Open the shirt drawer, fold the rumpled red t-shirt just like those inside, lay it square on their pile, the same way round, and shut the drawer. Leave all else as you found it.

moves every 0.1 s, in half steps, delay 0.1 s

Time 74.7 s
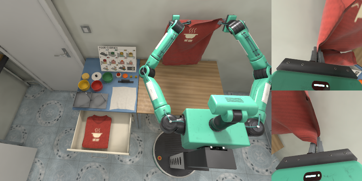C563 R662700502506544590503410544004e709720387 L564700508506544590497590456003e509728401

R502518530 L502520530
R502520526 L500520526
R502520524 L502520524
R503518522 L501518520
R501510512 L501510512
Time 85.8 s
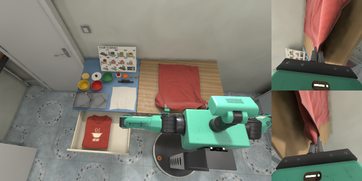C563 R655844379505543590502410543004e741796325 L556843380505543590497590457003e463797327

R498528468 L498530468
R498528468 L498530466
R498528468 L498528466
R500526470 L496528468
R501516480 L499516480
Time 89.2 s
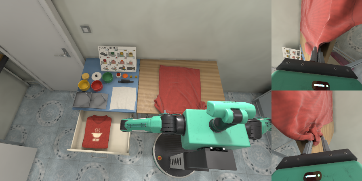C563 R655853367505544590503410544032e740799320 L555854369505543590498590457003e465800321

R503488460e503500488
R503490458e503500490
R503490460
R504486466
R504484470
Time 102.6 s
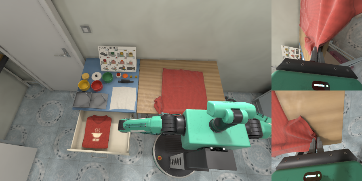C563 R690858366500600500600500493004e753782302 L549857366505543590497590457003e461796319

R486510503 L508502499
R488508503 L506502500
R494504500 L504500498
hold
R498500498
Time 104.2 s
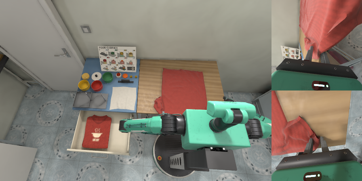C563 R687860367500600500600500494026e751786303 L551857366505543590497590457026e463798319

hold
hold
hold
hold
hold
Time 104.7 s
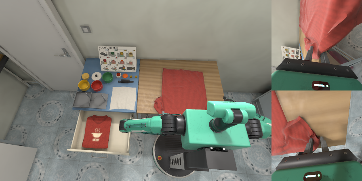C563 R687860367500600500600500494026e751786303 L551857366505543590497590457026e463798319

hold
hold
hold
hold
hold
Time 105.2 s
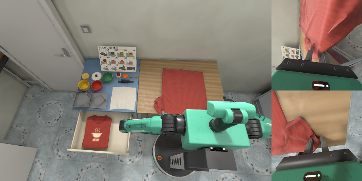C563 R687860367500600500600500494026e751786303 L551857366505543590497590457026e463798319

hold
hold
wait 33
R500486500 L497494482
R500472500 L494488468
R498466500 L494486462
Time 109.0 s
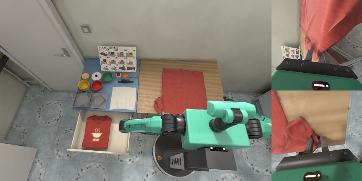C563 R687858368500600500600500494026e752785303 L551857363505544590497590456026e462798319

R498468502 L494486464
R499468510 L494478470
R499468518 L495470480
R497468522 L495468484
R497468522 L495466486
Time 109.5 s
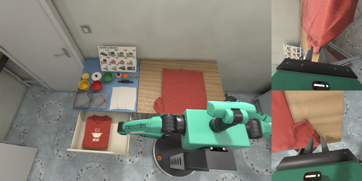C563 R687850370500600500600500493026e753783305 L549851356505544590498590457026e460795315

R497468520 L495466486e490486501
R497470518 L495470486e490488503
R499482512 L497480490
hold
hold
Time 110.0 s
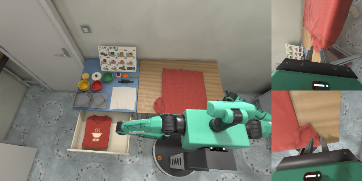C563 R686843375500600500600500493026e752784310 L548844353505544590497590456026e458792314

hold
hold
hold
L498500500
hold
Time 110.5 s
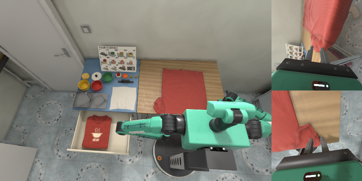C563 R686843375500600500600500493026e752784310 L548844353505543590498590457026e458792314

hold
hold
hold
hold
hold
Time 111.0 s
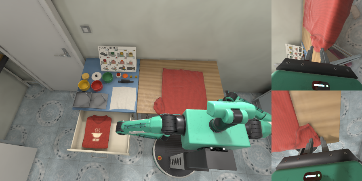C563 R686843375500600500600500493026e752784310 L548844353505543590497590457026e458792314

hold
hold
hold
hold
hold
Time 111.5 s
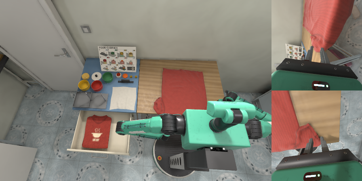C563 R686843375500600500600500493026e752784310 L548844353505543590497590457026e458792314

hold
hold
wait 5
B503500500
B514500500
B529500500
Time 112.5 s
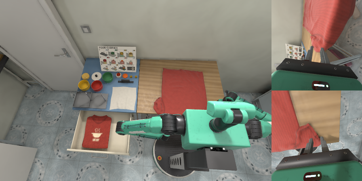C563 R686843375500600500600500493026e752784310 L548844353505543590497590457026e458792315

B543500500
B551500500
B552500501
B547500501
B537500500
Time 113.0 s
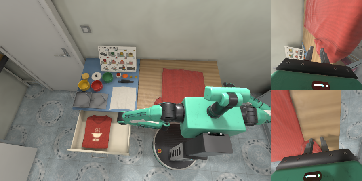C563 R688844399500600499600500494026e753784333 L550844377505544590498590456026e459792337

B523500500
hold
hold
hold
L500500502
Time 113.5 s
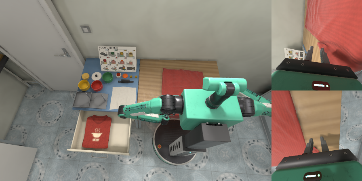C563 R688843409500600500600500494026e754784343 L550844386505543590498590457026e460792347

hold
hold
hold
hold
R497498512500500500518 L501496520492494495518
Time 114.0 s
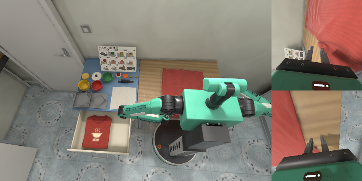C563 R688843409500600499600500494026e754784344 L550844387505543590498590457026e460792347

R494498530 L505496542483488487500
R492498537 L505496552481484485500
R492498537 L505494550481484485500
R494496532 L505492546481484485500
R494496532 L507492546481486485500
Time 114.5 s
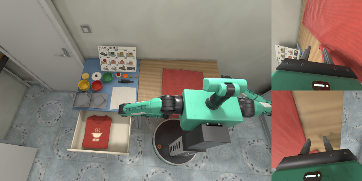C563 R687843416500600499600500494044e750788349 L551844397501555584511583445044e460793352

R492496533502500500500 L507492548481486485500
R492498533 L507492546481484485500e508502538
R494496534 L507492546481484485500e511500539
R494496534 L507494548481486487500
R494496534 L507494546481486487500
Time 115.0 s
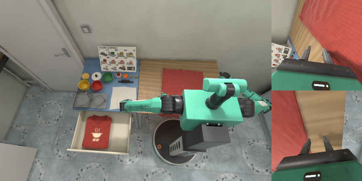C563 R685843426500600500600500494044e746792356 L553842410498569572531569435044e463793361

R492496533 L507492546481484485500
R492496533 L507492546481484485500
R492498533 L507492546481486485500
R494498534 L507492546481486485500
R494496534 L509490546481486485500
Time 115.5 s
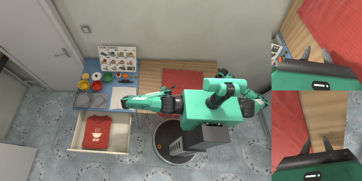C563 R683842435500600500600500493044e741795363 L555840423499581558549551429044e466793369

R494496532 L509492546481486485500
R492498533 L509492548483484487500
R488500539 L512498555483480489500e529508542
R487504543 L512506563486476493500e539516548
R487506545 L510510569486472495500
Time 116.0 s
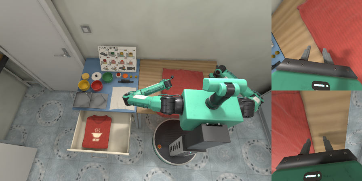C563 R681842445500600499600500494044e736797371 L558839437502590543565532431044e471794379

R487508545 L510512567486472493500
R487506545 L512510567486472493500
R487506543 L512510567486474495500
R485506545502500500500 L512510567486474495500
R485506545 L512510567488472495500
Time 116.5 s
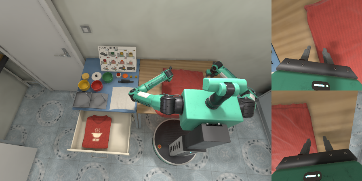C563 R678845458500600499600500493044e728798381 L561843457498596530582519446044e484799391

R487506545 L512508567488472495500
R487506545 L512510567486474495500
R487506543 L512508569486474495500
R487506543 L514508567488474495500
R485506545 L514508567488472495500
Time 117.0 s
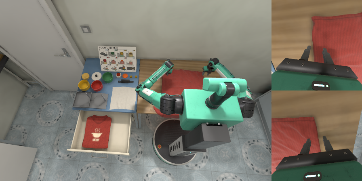C563 R674847471500600500600500493044e720798390 L564846476497599515594508467044e500801403

R485504547 L514510567486472495500
R487504545 L514508567488474495500
R487504541 L512508563488476495500
R491502523 L506504538494484496500
R496500506 L503498512
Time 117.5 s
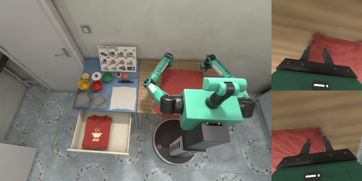C563 R670849484499600500600501493044e710796399 L568849495500600500600500491044e518797415

hold
R500496496
hold
hold
hold
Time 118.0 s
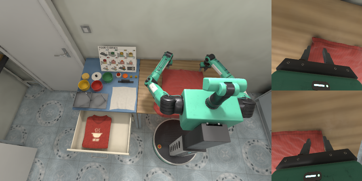C563 R670849485499600500600501493044e709796400 L569849496500600500600500494044e520796416

R500498500
hold
hold
hold
R498518498 L500518500
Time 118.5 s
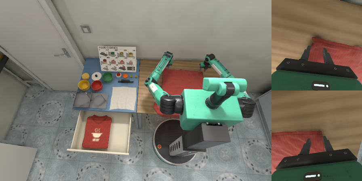C563 R670849485499600500600501493044e709796400 L569849496500600501600500494044e520796416

R498538498500498498500 L500538502498500500500
R498548496 L500548502
R498542498 L502542504
R496526498 L502526500
hold
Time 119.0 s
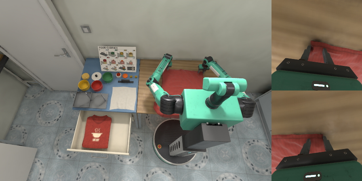C563 R669860485500600499600500494044e706798399 L569860498500600499600500494044e524798416

hold
hold
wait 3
L500496498
hold
hold
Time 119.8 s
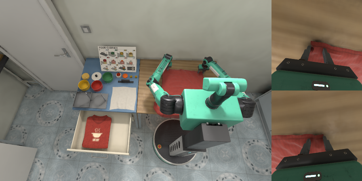C563 R669860485500600500600500494044e706799399 L569860498500600500600500494044e524798416

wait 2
R500502498 L498502498
R500504498 L498504498
R500504496 L500504498
R500504498 L500504498
R500504498 L500504496
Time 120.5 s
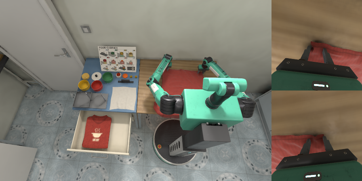C563 R669861485500600500600500494044e706799399 L569861498500600500600500494044e524798416

hold
hold
R500502498
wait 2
R500502498500500500497 L502500500500500500497
R498502498 L504502500500500500496
R496504496 L504504498
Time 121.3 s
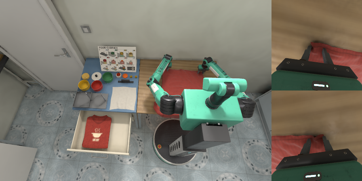C563 R669861485500600500600500494041e705799399 L569862498500600500600500494040e524798416

R494504496500500498497 L504504496500500500497
R492504497 L506504496
R494504498500500500497 L506504498500500500497
R494504498 L506504498
R494504496500500500497 L506504496500500500497
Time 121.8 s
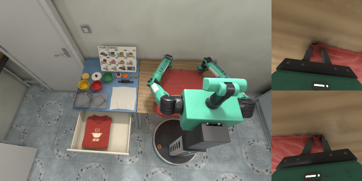C563 R668861485500600500600500494035e705799400 L571862498500600500600500494033e526798416

R494504496 L506504496
R494504496500500500497 L504504496500500502497
R494504498 L504504498
R496504498498500500497 L502504498498500500497
hold
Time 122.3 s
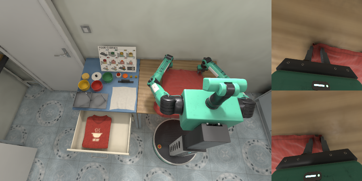C563 R667861485500600501600500494025e704800400 L572862498500600500600500494024e526798416

R498504496500500498497 L498504496500500500497
hold
R500504496500500500497 L498504496500500500497
hold
R500504496498500500497 L498504496500500502497
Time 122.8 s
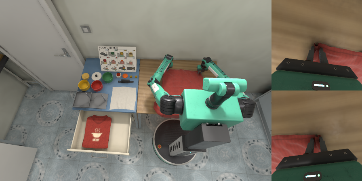C563 R667861485500600501600500494020e704800400 L572862498501600500600499494018e526798416

R500504496498500500490 L498504496500500502491
R500504496500500498492 L496504496498500500492
R500504498500500498495 L496504498498500500495
hold
hold
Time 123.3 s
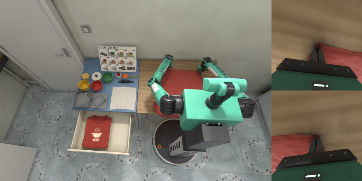C563 R667861485501600500600499495004e704799400 L572862497500600500600500493005e527798416

hold
R500502498
L498504496500500500490
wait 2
R496496504504502500500 L494496504504498502500
R495492514506502502500 L493490510506498502500
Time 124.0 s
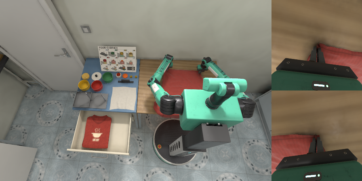C563 R667861485501600500600499495004e704799400 L572862497500600500600500493005e526798416

R491492521506502502500 L491490515506500500500
R491494523506500500500 L489494517506500500500
R492496525 L489498517506500500500
R492498525504500500500 L491498517506500500500
R490498525506500500500 L491498517506500500500
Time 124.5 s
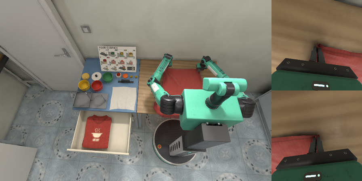C563 R665860491500600505600500494004e701798403 L570861502500600505600500494005e526797417

R492498525506500500500 L491498517
R494498524506500500500 L489496517504500500500
R492498525506500500500 L491498517506500500500
R492498525 L489498517506500500500
R492498525504500500500 L491498517506500500500
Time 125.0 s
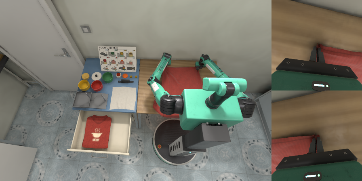C563 R663861498500600509600500494004e696796406 L567861507500600509600500494005e526796418

R492498525506500500500 L491498517
R493498522506500500500 L491498515504500500500
R492498525506500500500 L491498517506500500500
R491498523506500500500 L491498515
R495498512 L495498508
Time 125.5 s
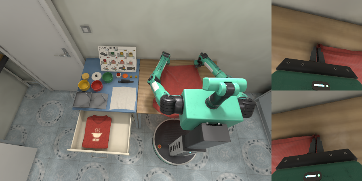C563 R660861506500599513600500494004e690794410 L565861512501599513600500494005e527794420

R498498502 L498498502502500500500
hold
hold
hold
hold
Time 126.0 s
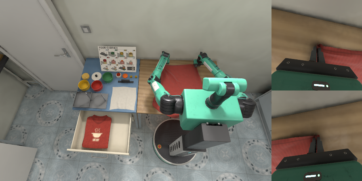C563 R660861508501599515600500494004e689793411 L564861514501599515600500494005e527794420

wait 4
Re501484512
Re513468519
Re517460521
Re511462521
Re509460521
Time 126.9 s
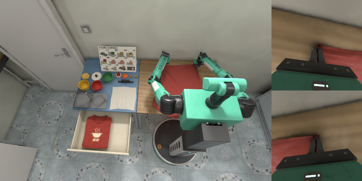C563 R660861508501599515600500494004e692788414 L564861514501599515600500494005e527794420

R500498496e507460522
R500498496500500500500e501460522
R500498498e497458522
Re493460522
Re491460521
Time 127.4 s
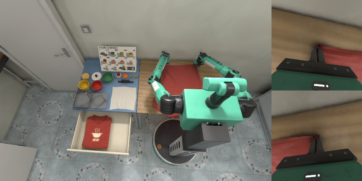C563 R659861508501599515600500494004e696777419 L564861514501599515600500494005e527793420

R502498496e489462521
Re487462519
Re481464519
Re477466519
Re473468520
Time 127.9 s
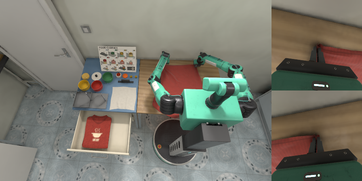C563 R660861508501599515600500494004e696765423 L564861514501599515600500494005e527793420

Re471470518
R502498498e473476514
hold
hold
hold
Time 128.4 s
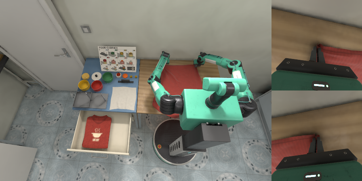C563 R660860508501599515600500494004e692756427 L564861514501599515600500494005e527793420

hold
hold
L492496499500498500522
L484496499
L488496499
hold
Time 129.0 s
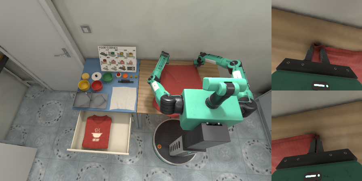C563 R660861508501599515600500494004e692756427 L563861514501599515600500495026e526793420

hold
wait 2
R500498496508500497500 L499470490500500500518
R500496494514500497500 L501444482
R500494494512500499500e516502495 L512452471
R500496496508500499500 L524474460498502500500
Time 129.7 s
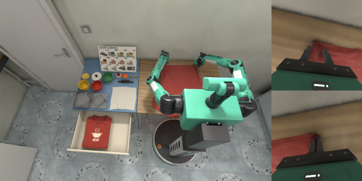C563 R660860507502598520600499494004e694754427 L562855512501599515600500495045e523794419

R502498498506500500500 L529486456496502500500
R500496498506500500500 L529486456496500500500
R500498498506500500500 L527484456496500500500
R500498498506500500500 L527484456
R500498496504500500500e504512498 L529484456496500500500e498506496
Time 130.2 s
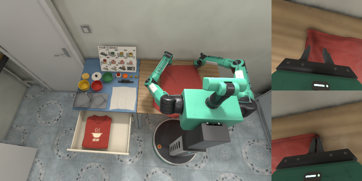C563 R660860508502596526600500494004e697753426 L569850501501599512600500494045e520798415

R500498498504500500500e504514496 L527486458
R500498498e502514496 L516490475
R500498498502500500500e498508498
hold
hold
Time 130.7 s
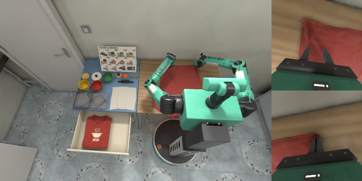C563 R660860507502596529600500494004e698754425 L575847494500599511600500494045e518799413

hold
L502498498
R496498498 B500499500
R492498499 B500497500
R488498497 B500494500
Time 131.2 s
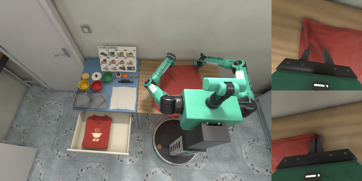C563 R659860508502596529600500494004e698754425 L575847494500599511600500494045e519799413

R484498497 B500491500
R480498499 B500489500
R478498499 B500488500
R474498500 B500487500
R470498500 B500485500
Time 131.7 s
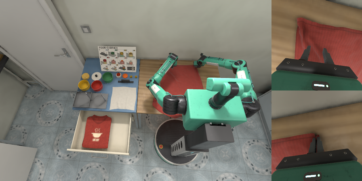C563 R659860507502596529600500494004e700755426 L580847493500599511600500494045e523799413

R470498500 B500485500
R472498498 B500485500
R472498498 B500485500
R470498500 B500485500
R474498500e468506506 B500487500
